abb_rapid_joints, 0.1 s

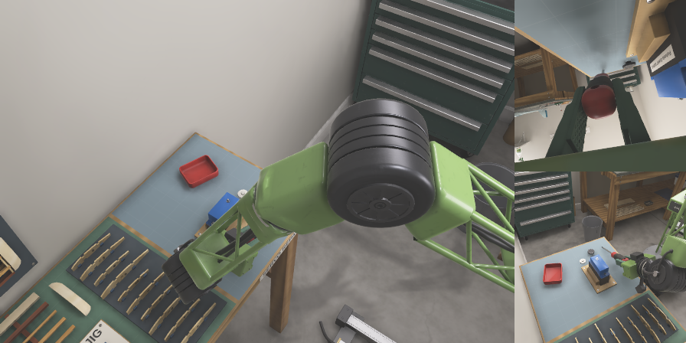R joints -15 50 98 -49 74 -28, 823 20 922, -20 -80 -56, 97 -24 1, 31. Torso joints 641. Base. Camera 599 541 1886, 24 -57 -79, -93 -37 -1
MoveAbsJ [-14.8,50.2,98.5,-49.1,74.0,-27.8], vmax, fine, tool0;
g_MoveTo 31.0;
Set_torso [641.0];
Set_base [0.0,0.0,0.0];

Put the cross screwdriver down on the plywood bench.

MoveAbsJ [-14.8,50.8,98.4,-48.2,72.6,-27.7], vmax, fine, tool0;
g_MoveTo 0.0;
Set_base [-0.1,0.1,0.0];
